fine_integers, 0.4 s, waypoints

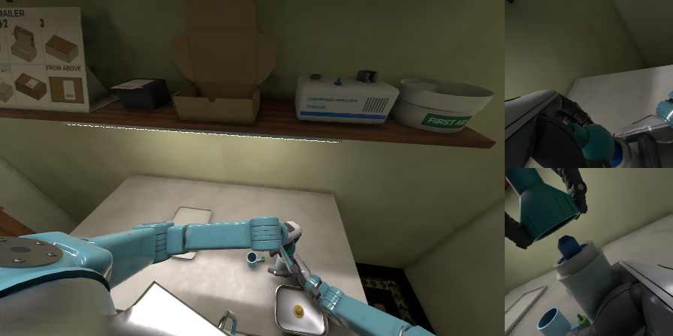R 374 85 848, -26 93 -28, 96 27 -1, 43, tips 15 15 125, 21 74 126, 4 73 126. L 388 49 968, 0 -1 -100, -95 31 0, 45, tips 15 -16 124, 21 -76 125, 4 -77 125. Base. Camera 106 37 1514, 69 34 -64, 44 -90 0
37401,8493,84809,-11869,-15425,-8775,4350,1493,1502,12500,2103,7401,12562,384,7304,12562,38826,4862,96829,18366,-25400,91,4523,1527,-1634,12435,2122,-7649,12550,382,-7665,12497,0,0,0

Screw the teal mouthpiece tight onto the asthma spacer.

37437,8479,84802,-11881,-15447,-8751,3066,1493,2078,12501,2101,6559,12565,385,6422,12566,38446,4469,96749,19029,-25038,-17,3042,1763,-5025,11446,2003,-5423,11972,455,-6313,12074,4,21,2
